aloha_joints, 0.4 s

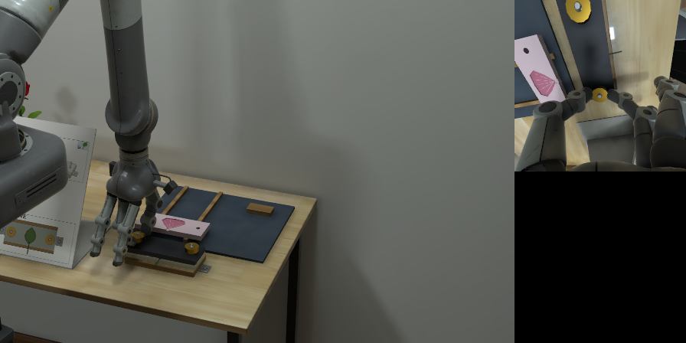R joints -1 52 -3 128 86 3 95, 429 -14 822, 0 1 -100, -100 7 0, 23, tips 0 -25 176, 30 99 174, 0 21 178, -30 100 174. Torso joints 899. Camera -827 -979 1801, 78 42 -47, 48 -88 2
[-0.017, 0.909, -0.058, 2.231, 1.499, 0.060, 1.665, 0.15, 0.000, -0.025, 0.176, 0.030, 0.099, 0.174, 0.000, 0.021, 0.178, -0.030, 0.100, 0.174, 0.899]

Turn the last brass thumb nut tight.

[-0.112, 0.907, -0.143, 2.231, 1.394, 0.129, 1.825, 0.20, 0.000, -0.030, 0.176, 0.030, 0.106, 0.171, 0.000, 0.026, 0.178, -0.030, 0.106, 0.171, 0.899]
